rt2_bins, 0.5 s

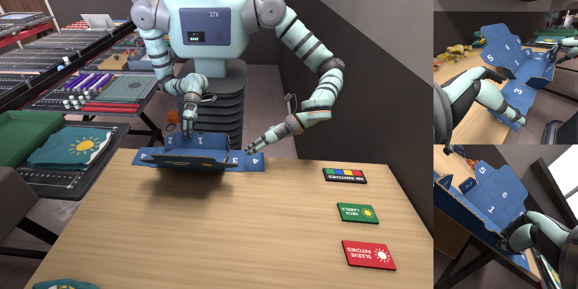R 366 -29 50, 39 -4 -92, 91 -10 39, 1, tips 12 29 104, 18 41 105, 4 43 106. L 422 211 77, -37 -53 -77, -82 58 -1, 81, tips 13 10 103, 18 -88 105, 3 -90 105. Base. Camera 1010 164 562, -76 -11 -64, -12 99 -3

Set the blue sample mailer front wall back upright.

0 128 128 128 128 128 128 151 128 115 128 128 145 128 127 143 128 128 128 128 128 128 128 0 128 128 128 128 128 128 128 128 128 128 128 128
